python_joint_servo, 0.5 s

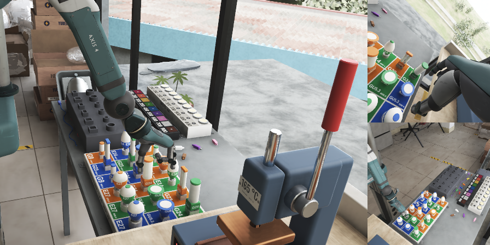R joints -85 45 113 -15 0, 91 550 223, 0 0 -100, 8 100 0, 54, tips 15 -1 124, 15 94 125, 6 43 74. Torso joints 937. Base. Camera 910 193 787, -80 42 -42, 42 90 10
arm.servo_j([-1.487, 0.777, 1.970, -0.255, -0.003])
arm.gripper.move(0.054)
arm.move_thumb(0.015, -0.001, 0.124)
arm.move_index(0.015, 0.094, 0.125)
arm.move_middle(0.006, 0.043, 0.074)
torso.move(0.937)
base.move(0.000, 0.000, 0.000)

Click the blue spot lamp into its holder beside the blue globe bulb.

arm.servo_j([-1.482, 0.533, 2.332, -0.367, -0.007])
arm.move_index(0.016, 0.094, 0.125)
